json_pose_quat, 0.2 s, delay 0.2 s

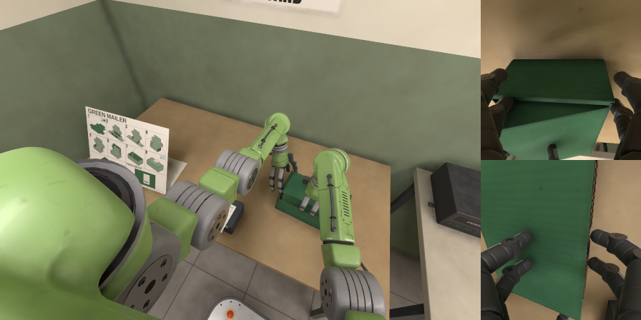R 567 10 115, 11 0 -99, -99 -2 -11, 65, tips 18 -40 145, 18 41 145, -18 41 145, -18 -44 145. L 629 137 81, -14 -34 -93, 99 -10 -12, 120, tips 18 68 147, 18 -68 146, -18 -68 147, -18 68 147. Base. Camera 98 40 817, 55 33 -77, 51 -86 0
{"right": {"position": [0.567, 0.010, 0.115], "rotation": [0.042, -0.712, 0.700, -0.039], "gripper": 0.065, "thumb": [0.018, -0.040, 0.145], "index": [0.018, 0.041, 0.145], "middle": [-0.018, 0.041, 0.145], "ring": [-0.018, -0.044, 0.145]}, "left": {"position": [0.629, 0.137, 0.081], "rotation": [0.079, 0.721, 0.666, -0.172], "gripper": 0.120, "thumb": [0.018, 0.068, 0.147], "index": [0.018, -0.068, 0.146], "middle": [-0.018, -0.068, 0.147], "ring": [-0.018, 0.068, 0.147]}, "base": [0.000, 0.000, 0.000]}

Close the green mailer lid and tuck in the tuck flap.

{"right": {"position": [0.554, 0.010, 0.107], "rotation": [-0.008, -0.713, 0.701, 0.006], "gripper": 0.067, "thumb": [0.018, -0.042, 0.146], "index": [0.018, 0.042, 0.145], "middle": [-0.018, 0.043, 0.146], "ring": [-0.018, -0.035, 0.145]}, "left": {"position": [0.636, 0.136, 0.081], "rotation": [0.087, 0.718, 0.672, -0.161], "middle": [-0.018, -0.040, 0.151], "ring": [-0.018, 0.060, 0.149]}}
